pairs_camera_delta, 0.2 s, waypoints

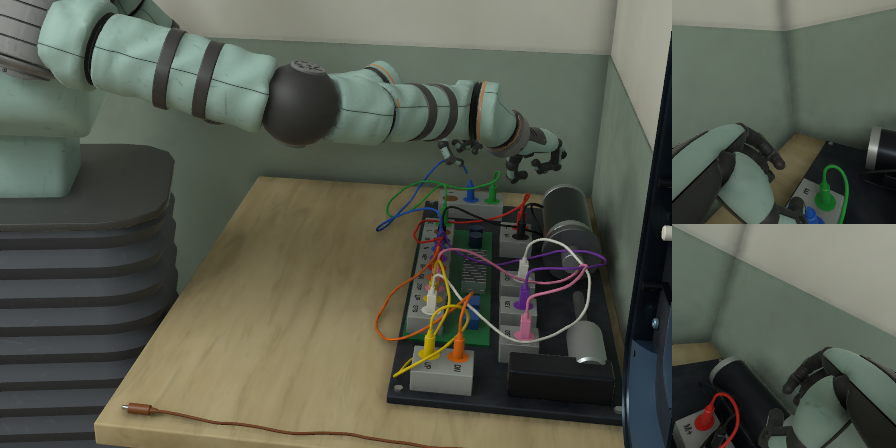R 289 -68 1381, 11 66 75, 95 -30 13, 11, tips 15 23 90, 14 56 91, 5 36 62. L 227 -109 1599, 50 87 -6, -70 36 -62, 18, tips 10 -16 97, 14 -57 91, 5 -36 62. Base. Camera 1484, 1 -92 -40

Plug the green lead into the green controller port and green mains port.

R: position x=-4 y=-4 z=-2 rotation rx=+0.0 ry=+0.1 rz=-0.3 grip=+1 thumb thumb_x=+0 thumb_y=+0 thumb_z=+0 index index_x=+0 index_y=+0 index_z=+0 middle middle_x=+0 middle_y=+0 middle_z=+0 | L: position x=-11 y=-23 z=-6 rotation rx=+1.0 ry=+1.0 rz=+0.9 grip=-15 thumb thumb_x=+4 thumb_y=-4 thumb_z=-9 index index_x=-1 index_y=-3 index_z=+0 middle middle_x=+0 middle_y=+0 middle_z=+0 | base forward=+0 left=+0 turn_left=+0.0
